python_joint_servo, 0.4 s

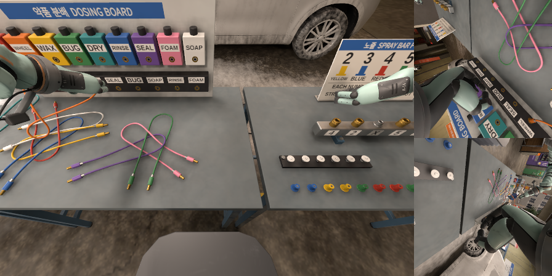R joints 23 71 20 116 127 -94 -65, 475 -350 1074, 80 -1 -60, -19 95 -27, 0, tips 15 31 90, 16 48 92, 5 37 63. L joints 72 101 -50 131 88 -58 -16, 498 298 1076, 69 42 -59, -32 91 27, 0, tips 15 -31 90, 15 -47 92, 5 -36 62. Torso joints 215. Base. Head 0 45. Camera 155 -5 1328, 58 0 -81, 0 -100 0
right.servo_j([0.395, 1.241, 0.345, 2.021, 2.217, -1.634, -1.129])
right.gripper.move(0.000)
right.move_thumb(0.015, 0.031, 0.090)
right.move_index(0.016, 0.048, 0.092)
right.move_middle(0.005, 0.037, 0.063)
left.servo_j([1.253, 1.761, -0.874, 2.286, 1.528, -1.010, -0.273])
left.gripper.move(0.000)
left.move_thumb(0.015, -0.031, 0.090)
left.move_index(0.015, -0.047, 0.092)
left.move_middle(0.005, -0.036, 0.062)
torso.move(0.215)
base.move(0.000, 0.000, 0.000)
head.move(0.000, 0.785)

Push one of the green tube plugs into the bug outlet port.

right.servo_j([0.400, 1.243, 0.340, 2.024, 2.214, -1.632, -1.125])
right.move_index(0.015, 0.048, 0.092)
left.servo_j([1.249, 1.765, -0.875, 2.283, 1.529, -1.001, -0.280])
left.move_index(0.015, -0.048, 0.092)
base.move(-0.002, -0.020, 0.000)
